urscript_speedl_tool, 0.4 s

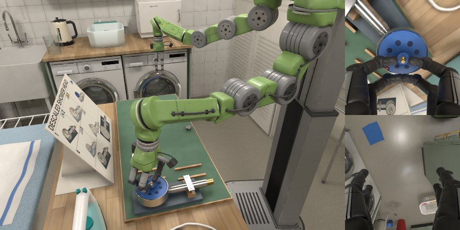R -97 567 1553, 0 100 0, 3 0 -100, 126, tips 18 -74 147, 18 74 147, -18 74 147, -18 -74 147. L -94 572 536, -11 99 2, -47 -3 -88, 17, tips 18 17 131, 18 -16 131, -18 -6 130, -18 6 130. Base. Camera 653, -1 53 85, 100 2 0

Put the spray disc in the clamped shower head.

speedl(in_tool([0.000, 0.000, 0.000, 0.00, 0.00, 0.00]), a=5) # right
rq_move(0) # right
set_thumb([0.000, 0.000, 0.000]) # right
set_index([0.000, 0.000, 0.000]) # right
set_middle([0.000, 0.000, 0.000]) # right
set_ring([0.000, 0.000, 0.000]) # right
speedl(in_tool([0.002, -0.003, 0.022, 0.00, 0.00, 0.00]), a=5) # left
rq_move(250) # left
set_thumb([0.000, 0.000, 0.000]) # left
set_index([0.000, 0.000, 0.000]) # left
set_middle([0.000, 0.000, 0.000]) # left
set_ring([0.000, 0.000, 0.000]) # left
set_base([0.000, 0.000, 0.000])
